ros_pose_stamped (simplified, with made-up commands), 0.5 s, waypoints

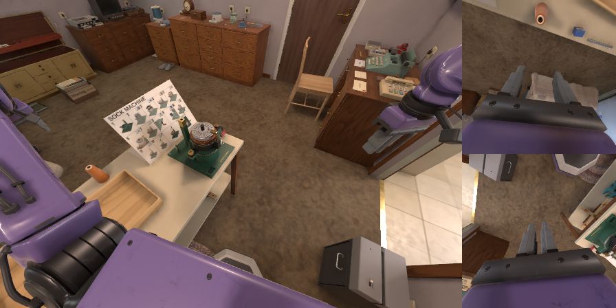R 507 -269 1151, 0 0 -100, -45 89 0, 14. L 278 811 1090, 4 34 -94, -100 10 -1, 58. Base. Head 18 52. Camera 119 24 1477, 59 19 -79, 31 -95 0
right_pose: {position: {x: 0.5074, y: -0.2686, z: 1.1506}, orientation: {x: -0.233, y: 0.972, z: 0.002, w: 0.002}}
right_gripper: {position: 0.0140}
left_pose: {position: {x: 0.2784, y: 0.8113, z: 1.0898}, orientation: {x: -0.662, y: 0.729, z: 0.114, w: 0.130}}
left_gripper: {position: 0.0584}
base: {forward: 0.0000, left: 0.0000, turn_left: 0.000}
head: {pan: 0.312, tilt: 0.909}

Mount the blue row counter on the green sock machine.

right_pose: {position: {x: 0.5092, y: -0.2693, z: 1.1495}, orientation: {x: -0.233, y: 0.972, z: 0.002, w: 0.001}}
left_pose: {position: {x: 0.2805, y: 0.8102, z: 1.0896}, orientation: {x: -0.662, y: 0.729, z: 0.115, w: 0.129}}
base: {forward: -0.1049, left: -0.0027, turn_left: 0.054}
